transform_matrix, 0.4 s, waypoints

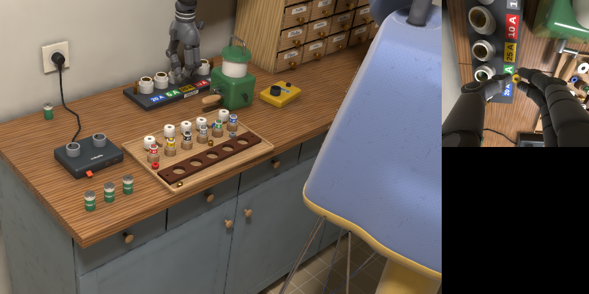R 731 -106 962, -1 1 -100, -98 21 1, 8, tips 0 -17 177, 15 13 178, -15 14 178. Camera -201 1221 1817, 41 -71 -57, -83 -55 9
matrix: -0.209 -0.978 -0.007 0.731 -0.978 0.209 0.009 -0.106 -0.008 0.009 -1.000 0.962; gripper: 0.008; thumb: 0.000 -0.017 0.177; index: 0.015 0.013 0.178; middle: -0.015 0.014 0.178

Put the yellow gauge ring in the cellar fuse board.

matrix: -0.172 -0.985 0.003 0.795 -0.985 0.172 0.008 -0.165 -0.008 -0.002 -1.000 0.960; gripper: 0.000; thumb: 0.000 -0.014 0.176; index: 0.015 0.012 0.177; middle: -0.015 0.010 0.177
